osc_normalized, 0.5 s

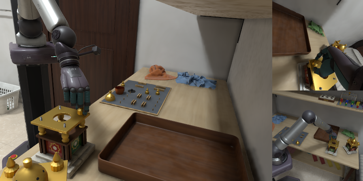R 705 59 174, 1 0 -100, 100 0 1, 15, tips 11 26 124, 20 68 125, 7 45 70, -10 42 62, -21 41 55. Camera 1263 -113 472, -77 52 -37, 53 84 8

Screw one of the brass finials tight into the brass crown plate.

[0.000, 0.000, 0.000, 0.000, 0.000, 0.000, 1.00, 0.030, 0.113, -0.010, -0.019, -0.109, -0.024, 0.000, 0.000, 0.000, 0.000, 0.000, 0.000, 0.000, 0.000, 0.000]
